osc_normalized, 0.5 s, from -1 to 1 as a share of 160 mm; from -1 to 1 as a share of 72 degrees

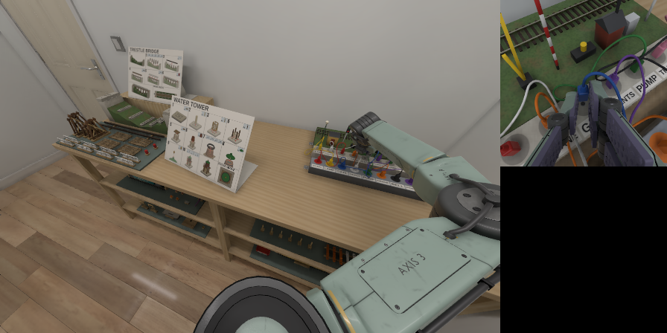R 888 -406 91, 48 -51 -71, -73 -68 0, 11. Base. Camera 238 13 535, 72 11 -68, 15 -99 0

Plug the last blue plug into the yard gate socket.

[-0.001, -0.002, -0.139, 0.036, 0.033, 0.000, 1.00, 0.000, 0.000, 0.000]
